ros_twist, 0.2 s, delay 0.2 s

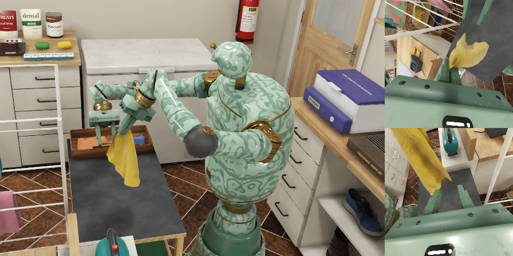R 558 -30 243, -1 81 -59, 100 1 0, 42. L 520 91 360, 52 0 -85, -84 -18 -51, 2. Base. Camera 712 1371 1132, -28 -82 -50, -96 28 8

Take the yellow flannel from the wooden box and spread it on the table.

right_twist: {linear: {x: 0.005, y: 0.014, z: 0.000}, angular: {x: 0.08, y: -0.03, z: 0.01}}
right_gripper: {position: 0.042}
left_twist: {linear: {x: 0.000, y: 0.000, z: 0.000}, angular: {x: 0.00, y: 0.00, z: 0.00}}
left_gripper: {position: 0.000}
cmd_vel: {linear: {x: 0.000, y: 0.000}, angular: {z: 0.00}}
